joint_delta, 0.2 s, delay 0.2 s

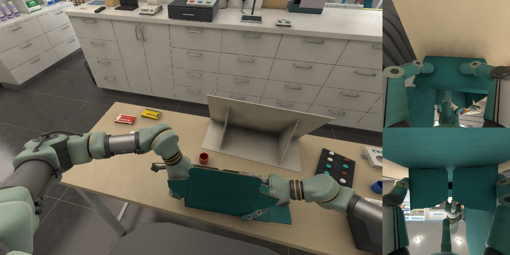R joints 49 48 -84 94 -52 39 17, 439 -81 62, 5 90 -43, -85 26 45, 142, tips 0 -78 147, 82 48 139, -59 34 149. L joints 55 39 -78 109 -130 84 73, 407 95 44, -8 -37 -93, 83 49 -27, 56, tips 0 36 135, 31 -17 136, -32 -18 136. Torso joints 481. Base. Camera 104 19 668, 68 16 -71, 23 -97 0

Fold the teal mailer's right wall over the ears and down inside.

R498498502500503495502482t501508502i485491508m507496501 L432520541465563406431495t500497500i499500499m504500499 B500500500
